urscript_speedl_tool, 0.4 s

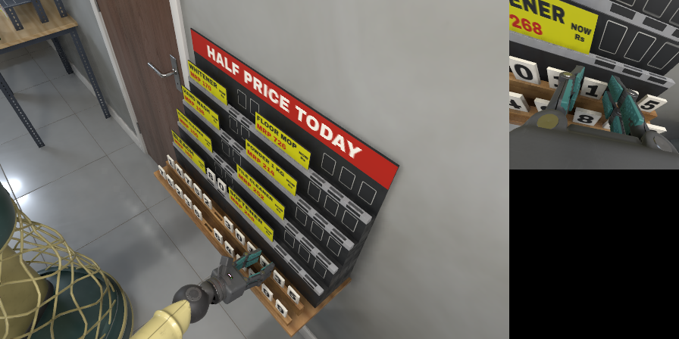R 11 901 450, 72 34 60, 64 0 -77, 44. Base. Camera 989, 0 74 67, 100 1 0

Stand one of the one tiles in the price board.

speedl(in_tool([-0.003, 0.000, 0.017, 0.00, 0.00, 0.00]), a=5)
rq_move(155)
set_base([0.000, 0.000, 0.000])
